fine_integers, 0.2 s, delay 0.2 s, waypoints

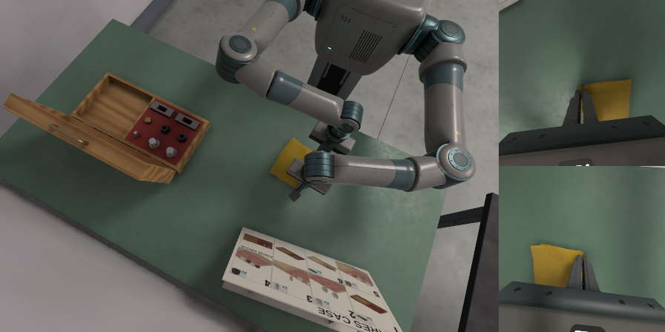R 504 69 16, 9 -1 -100, 9 100 0, 4. L 619 59 16, -13 2 -99, -8 -100 -1, 6. Base. Camera 940 -21 900, -32 -12 -94, -46 89 4
50446,6917,1553,1343,30462,-119,357,61851,5935,1602,-31219,1286,2029,625,0,0,0

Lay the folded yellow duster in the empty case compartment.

50448,4561,6166,277,29878,150,0,61839,3876,5525,-31230,209,1346,0,-38,75,0
